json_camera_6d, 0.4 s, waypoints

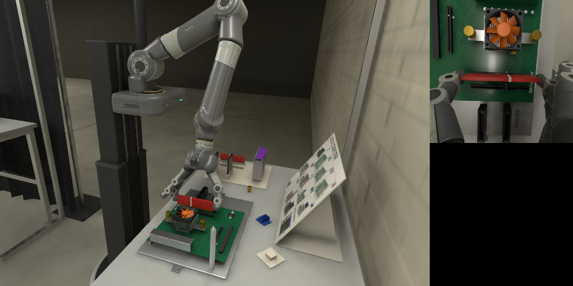R -66 193 889, -16 99 2, -95 -16 29, 126, tips 0 -76 176, 30 105 172, 0 73 179, -30 95 176. Base. Camera 566, 3 -94 -34
{"arm": {"position": [-0.066, 0.193, 0.889], "rotation": [-0.286, -0.027, -0.958, -0.945, -0.156, 0.287], "gripper": 0.126, "thumb": [0.000, -0.076, 0.176], "index": [0.030, 0.105, 0.172], "middle": [0.000, 0.073, 0.179], "ring": [-0.030, 0.095, 0.176]}, "base": [0.000, 0.000, 0.000]}

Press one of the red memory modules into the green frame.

{"arm": {"position": [-0.066, 0.202, 0.893], "rotation": [-0.292, -0.028, -0.956, -0.943, -0.158, 0.293], "gripper": 0.111, "thumb": [0.000, -0.041, 0.178], "index": [0.030, 0.108, 0.170], "middle": [0.000, 0.020, 0.175], "ring": [-0.030, 0.094, 0.176]}, "base": [0.000, 0.000, 0.000]}
